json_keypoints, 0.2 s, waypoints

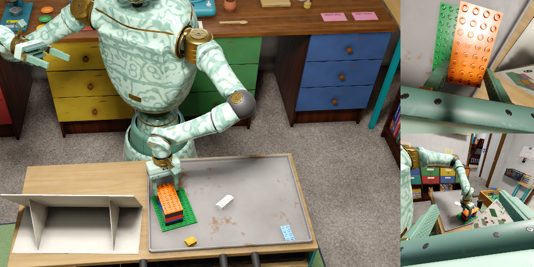R 415 -114 474, -7 99 -11, 91 11 39, 110. L 443 306 90, 14 15 -98, 73 -68 0, 63. Base. Camera 1378 903 1490, -63 -31 -71, -47 88 2
{"right": {"points": [423.5, -233.1, 487.4, 355.8, -121.1, 448.4, 474.4, -107.1, 499.7]}, "left": {"points": [425.6, 288.2, 207.9, 473.2, 277.8, 90.7, 412.6, 334.2, 90.3]}, "base": [0.0, 0.0, 0.000]}

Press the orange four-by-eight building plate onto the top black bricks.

{"right": {"points": [424.0, -232.6, 487.9, 356.3, -120.7, 449.0, 475.0, -106.6, 500.3]}, "left": {"points": [425.7, 289.2, 211.4, 468.8, 281.9, 93.9, 415.3, 331.1, 93.7]}, "base": [0.1, 0.0, 0.000]}
